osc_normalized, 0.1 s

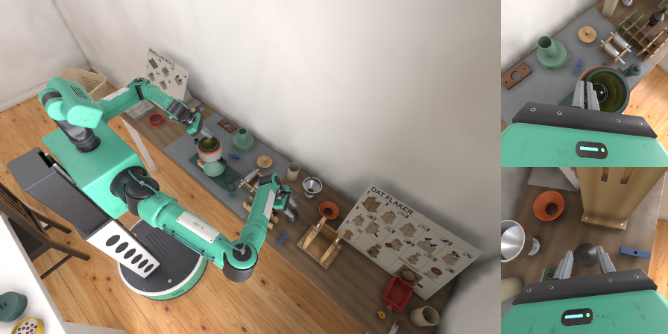R 519 -606 94, 23 -54 -81, -92 -39 0, 46. L 507 -79 222, 39 -45 -81, -78 -62 -4, 4. Base. Camera 17 -826 1158, 42 40 -81, 68 -73 -1

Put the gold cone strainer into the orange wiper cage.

[0.003, 0.001, -0.027, 0.000, 0.000, 0.000, 0.16, 0.000, 0.000, 0.000, 0.000, 0.000, 0.000, 1.00, 0.000, 0.000, 0.000]
